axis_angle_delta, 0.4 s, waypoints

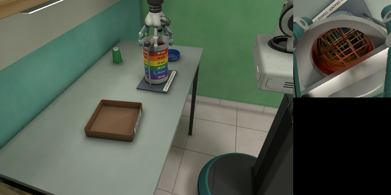R 621 -105 239, 2 0 -100, 100 -3 2, 137, tips 0 -76 148, 89 -29 145, 45 63 147, -44 61 147, -89 -29 145. Camera 317 869 671, 29 -74 -61, -95 -32 -6

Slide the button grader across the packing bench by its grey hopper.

position: -0.2 -0.1 0.4; rotation: -0.37 -0.93 0.00 0.5; gripper: 12.2; thumb: 0.0 2.6 0.1; index: 0.1 0.0 0.0; middle: -1.7 -2.4 0.2; ring: 1.6 -2.2 0.1; little: -0.1 0.0 -0.1
